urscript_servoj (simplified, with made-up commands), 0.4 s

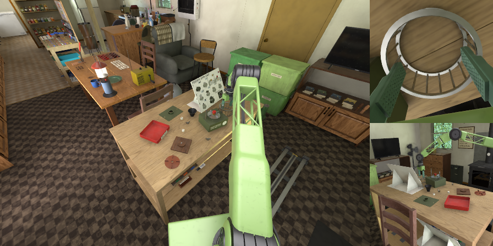R joints 19 70 56 0 54 -39, 1064 -348 67, 0 0 -100, 34 -94 0, 84. Torso joints 816. Base. Head -8 43. Camera 22 183 892, 72 -10 -68, -14 -99 0
servoj([0.3333, 1.2169, 0.9822, -0.0015, 0.9452, -0.6811])
rq_move(50)
set_torso([0.816])
set_base([0.000, 0.000, 0.0000])
set_head([-0.1395, 0.7518])

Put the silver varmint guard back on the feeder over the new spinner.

servoj([0.3351, 1.2236, 0.9787, 0.0066, 0.9433, -0.6877])
rq_move(4)
set_head([-0.1417, 0.7514])
